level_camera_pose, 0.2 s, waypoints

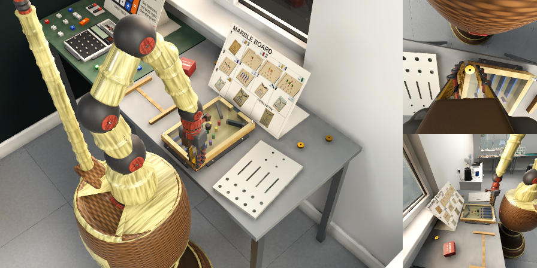R -97 1434 1065, 0 100 0, -81 0 59, 28. Camera 1499, -4 77 64, 100 5 0
R476859516500600500419500559028

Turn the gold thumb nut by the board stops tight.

R476859516501600500416501554039
